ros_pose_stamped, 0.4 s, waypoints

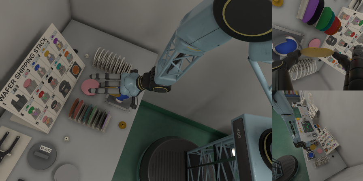R 632 -256 170, 61 -12 -78, 79 21 58, 96, tips 0 -63 176, 30 114 166, 0 57 178, -30 115 164. Camera 640 159 1008, -13 -45 -88, -98 -9 19
pose: {position: {x: 0.6316, y: -0.2565, z: 0.1697}, orientation: {x: 0.607, y: 0.723, z: 0.157, w: 0.291}}
gripper: {position: 0.0961}
thumb: {thumb_x: 0.0000, thumb_y: -0.0628, thumb_z: 0.1759}
index: {index_x: 0.0303, index_y: 0.1137, index_z: 0.1661}
middle: {middle_x: 0.0000, middle_y: 0.0565, middle_z: 0.1778}
ring: {ring_x: -0.0303, ring_y: 0.1146, ring_z: 0.1643}

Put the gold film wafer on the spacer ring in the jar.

pose: {position: {x: 0.5815, y: -0.2949, z: 0.1549}, orientation: {x: 0.240, y: 0.922, z: 0.022, w: 0.304}}
gripper: {position: 0.0812}
thumb: {thumb_x: 0.0000, thumb_y: -0.0605, thumb_z: 0.1760}
index: {index_x: 0.0303, index_y: 0.1192, index_z: 0.1612}
middle: {middle_x: 0.0000, middle_y: 0.0538, middle_z: 0.1779}
